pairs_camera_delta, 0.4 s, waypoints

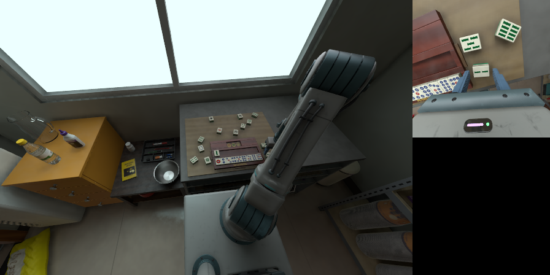R 375 90 797, 0 61 79, 100 8 -6, 53. Base. Camera 735, 0 -61 -79

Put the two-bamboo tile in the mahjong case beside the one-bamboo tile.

position x=-1 y=+9 z=+11 rotation rx=+0.0 ry=-0.2 rz=-0.3 grip=-47 | base forward=+0 left=+0 turn_left=+0.0
